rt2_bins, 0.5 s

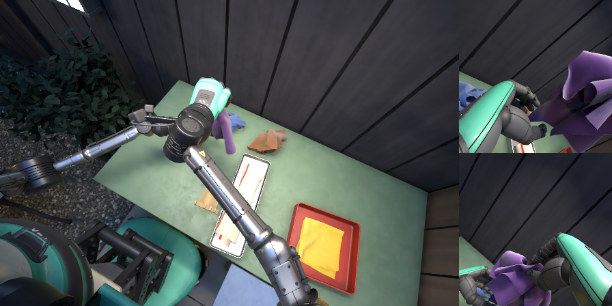R 538 -123 1129, 46 9 -89, 87 18 46, 0, tips 16 37 124, 23 51 126, 5 52 127, -13 47 122, -28 49 109. L 563 -119 973, -1 -100 -4, -100 1 0, 33, tips 15 -23 125, 21 -71 125, 4 -71 125, -13 -72 122, -27 -76 110. Base. Camera 238 -305 1560, 41 15 -90, 45 -89 5

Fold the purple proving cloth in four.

0 128 128 128 128 128 128 255 128 128 128 128 128 128 128 128 128 128 128 128 128 128 128 128 128 128 128 128 128 216 128 122 128 128 134 128 128 135 128 128 136 128 128 134 128 128 128 128
